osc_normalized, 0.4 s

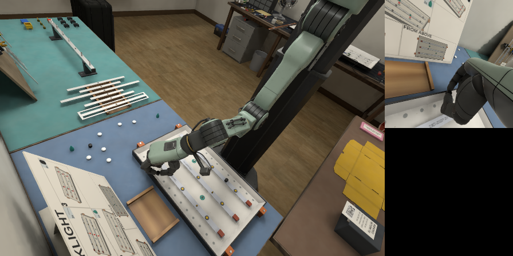R 681 -117 844, 4 -4 -100, 65 -75 6, 2, tips 23 40 129, 24 68 131, 8 52 84, -13 49 75. Base. Camera 975 104 1469, -63 -32 -70, -63 74 23

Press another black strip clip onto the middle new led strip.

[-0.349, 0.502, 0.019, 0.004, 0.005, 0.048, 1.00, 0.000, 0.000, 0.000, 0.000, 0.000, 0.000, 0.000, 0.000, 0.000, 0.000, 0.000, 0.000, 0.000, 0.000, 0.000]
